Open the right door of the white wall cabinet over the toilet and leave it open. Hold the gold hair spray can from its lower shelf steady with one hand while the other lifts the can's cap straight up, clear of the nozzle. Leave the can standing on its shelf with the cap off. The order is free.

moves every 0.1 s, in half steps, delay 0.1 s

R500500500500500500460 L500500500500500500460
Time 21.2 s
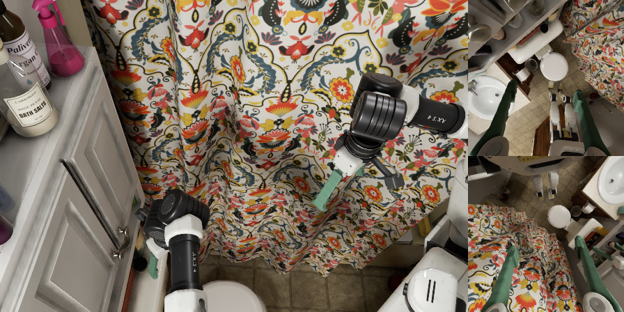C555 R568684358500600500425500433124e641645372 L468759341500600500575500567124e488671270

R500498498498500499460 L499500494503504503460
R497496497491502498460 L495500489508508506460
R494494491485502495467 L490500482513514511460
R491492488480504494500 L487502478519518518460
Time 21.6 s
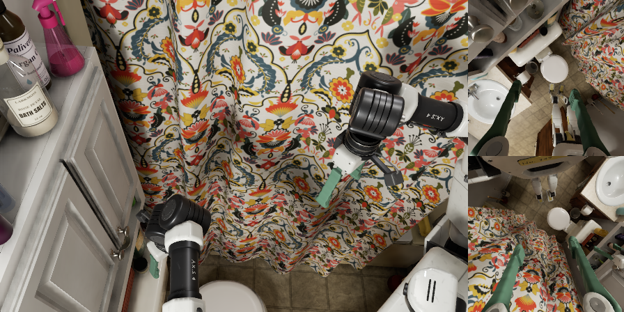C555 R568683357502600494425497434085e640646375 L467759338495600505579500562094e486670263

R489490486476504493500 L485504481521520522460
R488488484474504494500 L482506484520520524472e468524423
R487490487472506492500 L479508490518520527500e468530431
R485490487472506492500 L478512495518518527500e470536439
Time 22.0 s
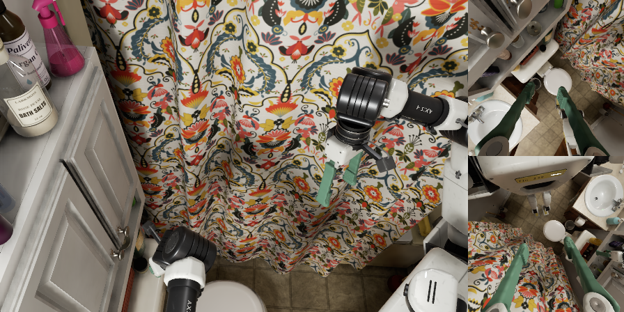C555 R565681354507597475422489438080e636652384 L463760335479595522586507550051e480674246

R483490488472506494500 L477512497519516528500e471542447
R482488486474506494500 L475510500517514531500e477534454
R482490486474508494500 L476512502515514531500e483526463
R480488486472508494500 L476512503515514531500e481536470
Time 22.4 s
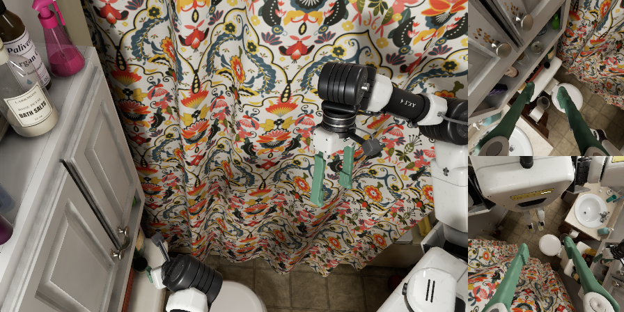C555 R561679351510589455418482445080e631659391 L458763335462584538589521541051e475682236

R478490487472508496500 L477514505515514531500e477544472
R473492488472508496500 L474514510513512532500e479544482
R471488488472508496500 L472508513514512534500e485530487
R469492489472510496500e481534523 L474512512512510536500e485530495
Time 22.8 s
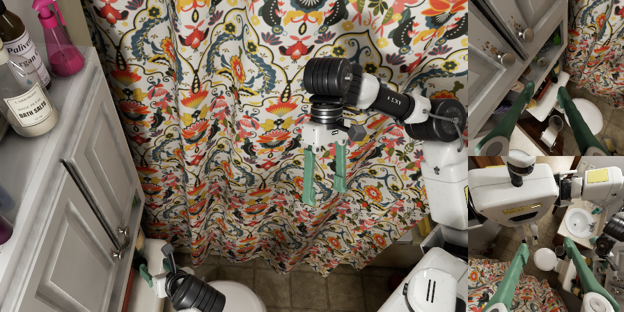C555 R556676348510577437415474455080e626667396 L452766336448569550585539536051e471690232

R466490487472512496500e486528518 L475508514512508536500e486532501
R466486487473512498500 L475502518510508537500e484536504
R459500491473512498500 L478516513506508536500e479558507
R453496490475514500500 L475508518507506537500e476560503
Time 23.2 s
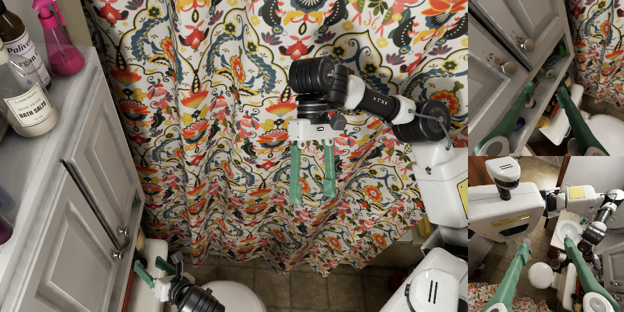C555 R548674345505563422411468468080e622673400 L447767340435549558574558534051e467699233

R447496492478516501500 L476502520506504536500e483548506
R449494491480516503500 L480498519504504534500e493532506
R451498493480516503500 L486498518501502533500e494518512
R447498492482518504500 L490492519499500533500e501490531
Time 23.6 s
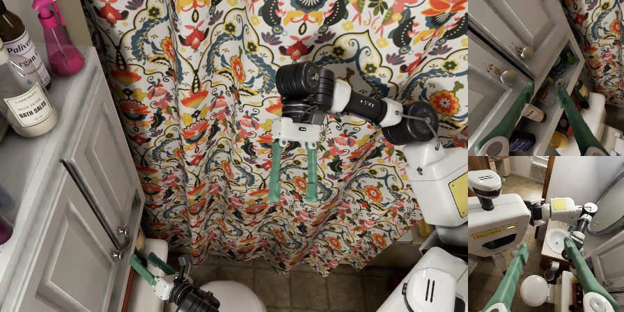C555 R537673343495550413408464484080e619678402 L442768344426529561557574534051e465706235

R437502496485520506500 L490492521497498533500e511462557
R430504498487522507500 L490482521496496534500e508478562
R424510499489526507500 L493478522492492535500e496520552
R421510498492526508500 L499476523487490534500
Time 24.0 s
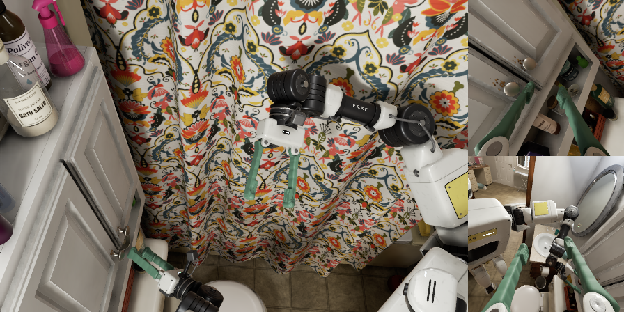C555 R522675343479540411409460503080e617679401 L440765349419512557535588532051e465705246

R423504495494526512500 L501466520486488530500
R423512497496526509500 L506468515484486526500
R430510498500526508500 L511462514483484524500
R433510501502526510500 L509460514483482522500
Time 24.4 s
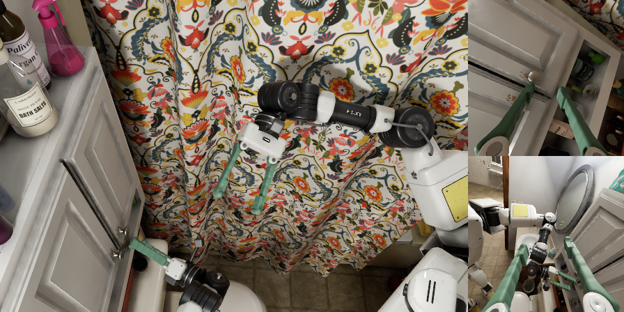C555 R503677342458536416415453523080e616676397 L441756352411500545511597521051e462724249

R431512504503528512500 L504462518484484520500
R433514501503526512500 L490470519487488515500
R440514497504524509500 L470480519494494508500
R450510497504522507500 L457490518497498503500
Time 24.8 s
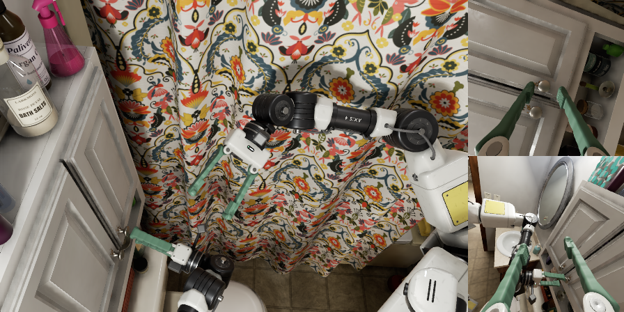C555 R491680343443534425423447535080e615672393 L438751356408496538502599514051e463728255

R463506498503516505500 L457494518
R480504501501510504500 L471498515500500500500
R492502502 L487500507
L499500502
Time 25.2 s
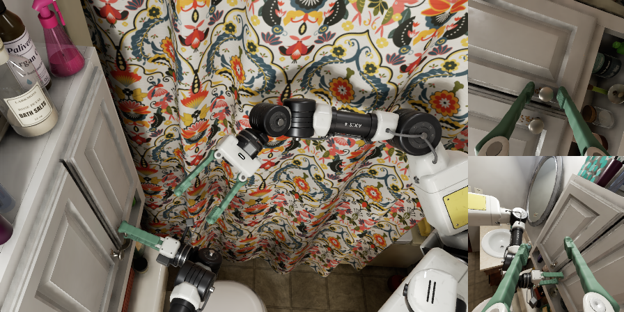C555 R486681342436533430427444541080e614670390 L431750358407496538501599514051e463725256

hold
L500500498500500500461
hold
hold
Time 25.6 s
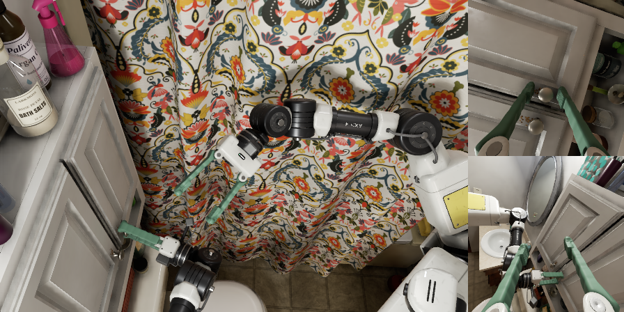C555 R486681342436533430427444541080e615670390 L431750358407496538501599514048e463725256

hold
hold
hold
hold
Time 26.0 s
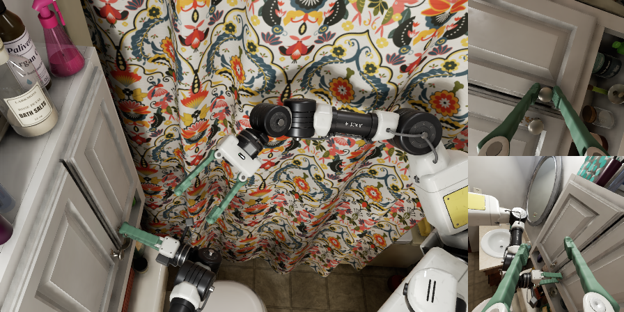C555 R486681342436533430427444541080e615670390 L431750358407496538501599513026e463725256

hold
hold
hold
L513498503500504502500
L526498506501510504500
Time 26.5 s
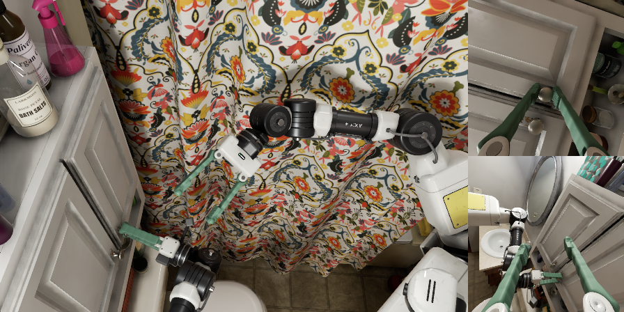C555 R485681342436533430427444541080e615670390 L432750358408495538501599514026e463724256

L543498510501514504500
L557498516499516506500
L574498526498522509500
L586498536498526509500
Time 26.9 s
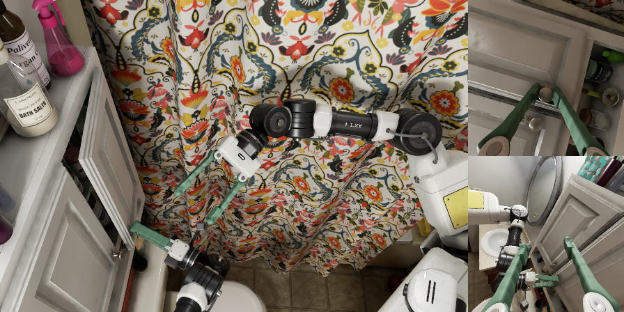C555 R486681342436533430427444541080e615670390 L443750361413491549498599514026e465716260

L591498547496526509500
L589498555496522509500
R500500502 L585498565496518507500
L580498572496512507500
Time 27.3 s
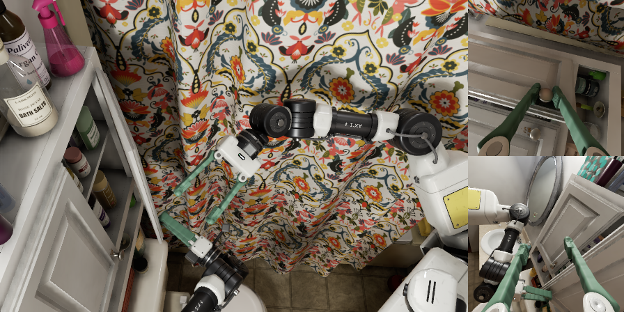C555 R486681342436533430427444540080e615670390 L462750372423487562493599511025e469712272

L571498578497504507500
L564498582497498505500
L554498584497492503500
L545498588497486503500
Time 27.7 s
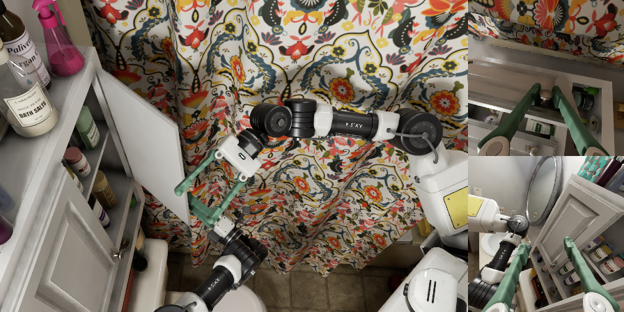C555 R486681342436533430427444541080e615670390 L476750389421486560489599508024e475724289

L536498592499482502500
L527498592499478502500
L517498584498476500500e579524586
L510500578498476500500e584510577
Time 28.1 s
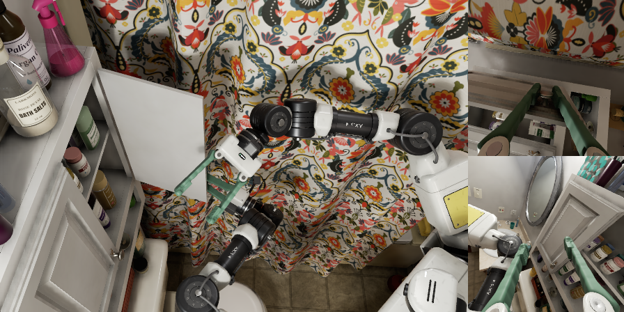C555 R486681342436533430427444541080e615670390 L482750408411487543487599504024e492735310

L506498569497484503500e574502561
L503498557497490503529
L503498538495500503500
hold
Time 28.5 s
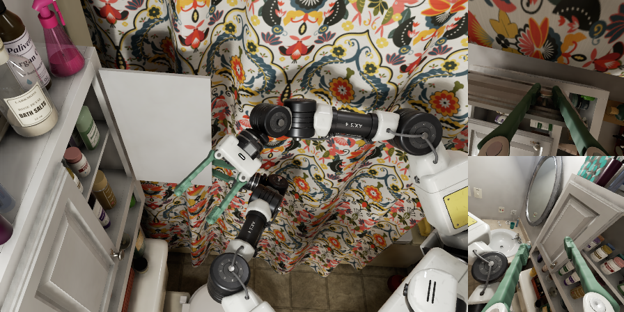C555 R486681342436533430427444540080e614670390 L482750419405488528488599503025e508738322

hold
L498498500497506503500
hold
hold
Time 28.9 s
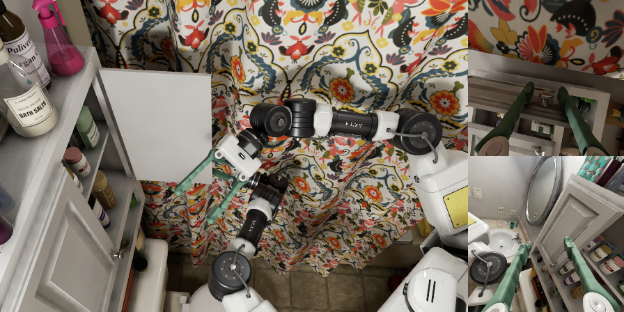C555 R486681342436533430427444541080e615670390 L483750420406487533486599501053e507736321

hold
R491502504498504500500 L509502504502508500503
R481506504494506501500 L522500505506516499500
R470510505488510501500 L536500506511522495500
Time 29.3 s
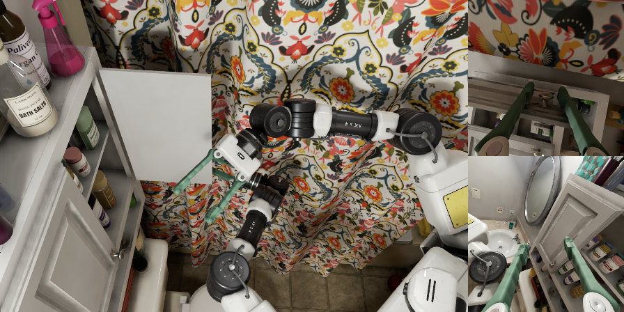C555 R484681343434531431429445543080e614670390 L485750420409486538487599504054e505735320

R463510507484514502500 L548500505516526490500
R457512510484516502500 L561500496520526487500
R454514515482516502500 L562500484521524485500
R453516517482518502500 L545502463524520480500
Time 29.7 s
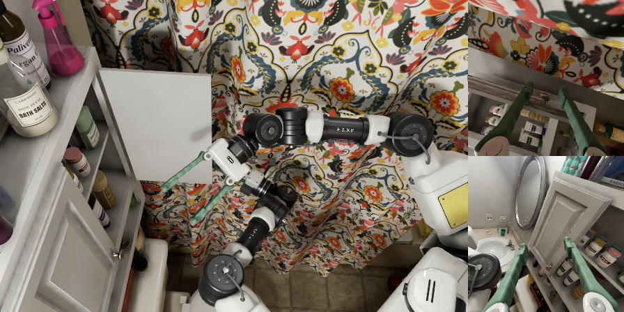C555 R475684345427522435435451557080e610675392 L497750419416488553498598519056e501732317

R453516519482520502500 L519502442526516478500
R455518519482520502500 L495502427526512478500
R457522520482518502500 L475502420526508478500
R458524524482520502500 L458504426527504475500
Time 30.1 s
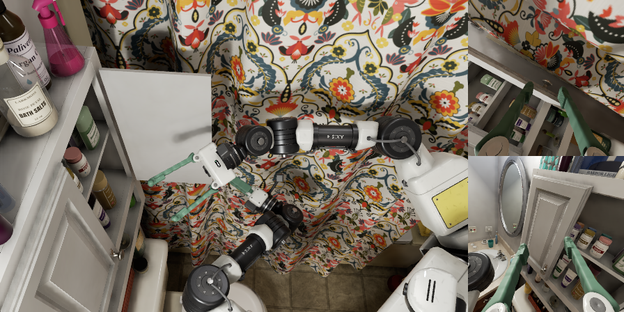C555 R465688349418513444444459572080e606680393 L498751405420491560517591537056e489729307

R459524528484520500500 L446504434527500475500
R463526527484520500500 L431506450527496475500
R464526529484520502500 L420508465527494475500
R466530530484520502500e487518497 L417508478527492475500
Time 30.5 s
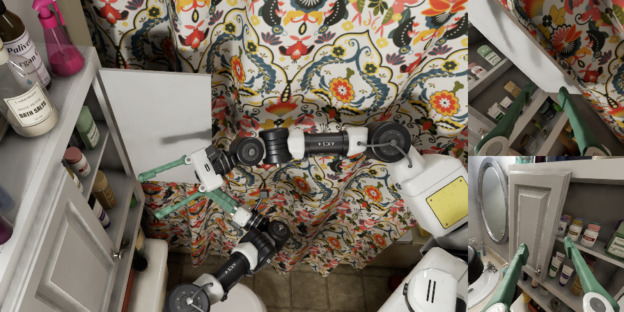C555 R456694355411506456456469584080e603686393 L484752393418494558533577555056e479726295

R468532532484522500500e485518497 L419510486526490478500
R470534531485522499500e485522499 L421510487528490479500
R473536533486522501500e485524499 L423508487528490481500
R475536533486522501500e485524499 L423506487528490481500
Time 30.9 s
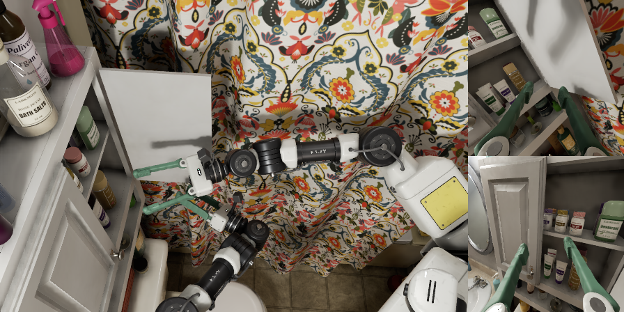C555 R450701362405501470470479593080e599691393 L466754390414496550540557572056e475726288

R477540532485522499500e485534506 L423510485528490481500
R479542532485522499500e486540509 L420508484530490481500
R481542535487522499500e487536505 L418506484531490483500
R485546534487522499500e486530501 L414508483531492485500
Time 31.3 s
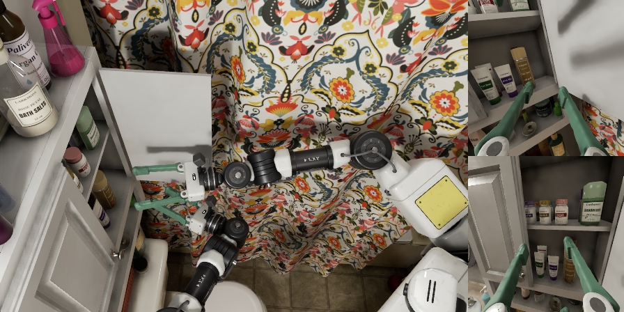C555 R445711370401500486486490598080e596699394 L449756387410499543540534585056e472728283

R487542534488522501500 L412506481531492485500
R490546529489522498500 L413510479529492485500
R492532527492518500500 L422504481530492487500
R494526520494514499500 L439502485524494488500
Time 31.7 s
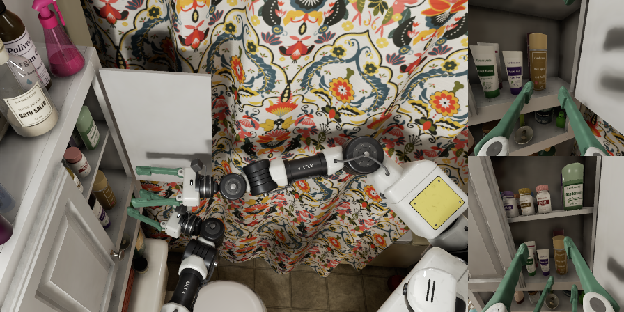C555 R442719376400499501501498600080e594704394 L430757383407499537537508593056e469731277

R497522515496510499500 L460506489515496493500
R499510506 L480502494507498496500
hold
hold
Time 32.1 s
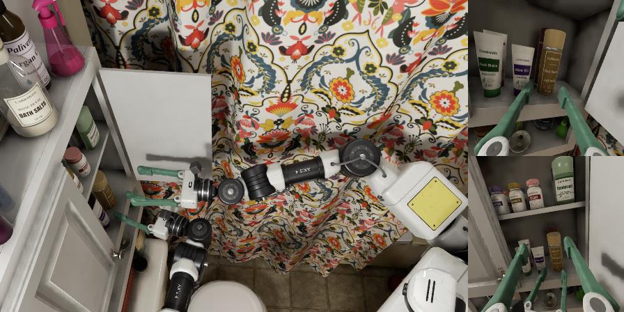C555 R442722378400500505505500600080e593706393 L424758381406500535535500594056e468733275

hold
R500500500 L500500500
L498500500
L486500509500498500500
L471500517500496500500
L464502521
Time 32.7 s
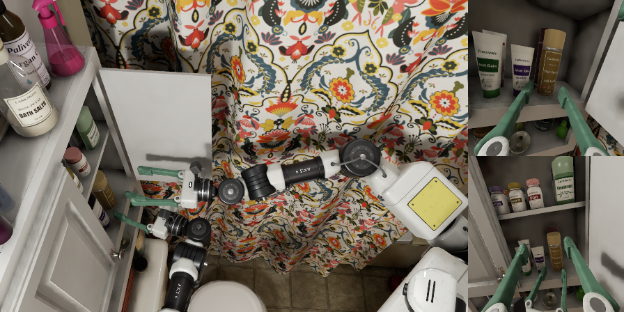C555 R442722378400500505505499600080e593706393 L422758383406500534534500594056e469735277

L461500517
L460500515
L462500513
L466498512
